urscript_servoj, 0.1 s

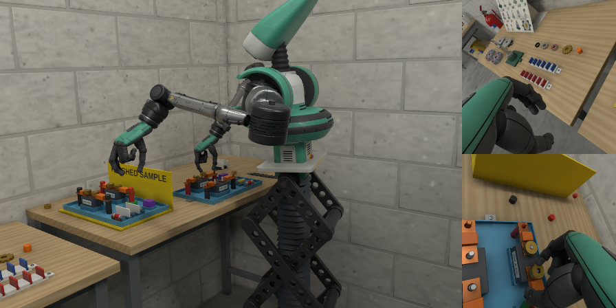R joints 111 43 -128 135 -133 50 -106, 345 -56 95, -7 -6 -100, 83 56 -10, 22, tips 15 21 124, 15 73 125, 6 44 74, -10 40 66, -21 39 60. L joints 108 120 -96 134 58 -81 59, 312 499 224, 0 0 -100, -71 -71 0, 36, tips 15 -21 125, 23 -72 126, 7 -72 126, -10 -40 66, -22 -39 59. Torso joints 324. Base. Camera -405 1478 502, 38 -90 -20, -92 -38 -3
servoj([1.9428, 0.7572, -2.2292, 2.3528, -2.3150, 0.8685, -1.8452]) # right
rq_move(196) # right
set_thumb([0.015, 0.021, 0.124]) # right
set_index([0.015, 0.073, 0.125]) # right
set_middle([0.006, 0.044, 0.074]) # right
set_ring([-0.010, 0.040, 0.066]) # right
set_little([-0.021, 0.039, 0.060]) # right
servoj([1.8821, 2.0981, -1.6775, 2.3442, 1.0106, -1.4103, 1.0318]) # left
rq_move(159) # left
set_thumb([0.015, -0.021, 0.125]) # left
set_index([0.023, -0.072, 0.126]) # left
set_middle([0.007, -0.072, 0.126]) # left
set_ring([-0.010, -0.040, 0.066]) # left
set_little([-0.022, -0.039, 0.059]) # left
set_torso([0.324])
set_base([0.000, 0.000, 0.0000])

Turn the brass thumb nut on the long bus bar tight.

servoj([1.8449, 0.6916, -2.1530, 2.3390, -2.3589, 1.0882, -1.5405]) # right
rq_move(197) # right
set_index([0.015, 0.072, 0.125]) # right
set_ring([-0.010, 0.041, 0.065]) # right
servoj([1.8805, 2.0942, -1.6808, 2.3407, 1.0086, -1.4082, 1.0336]) # left
rq_move(160) # left
set_middle([0.007, -0.073, 0.126]) # left
set_ring([-0.010, -0.040, 0.065]) # left
set_little([-0.022, -0.039, 0.060]) # left
set_base([0.000, 0.000, 0.0002])
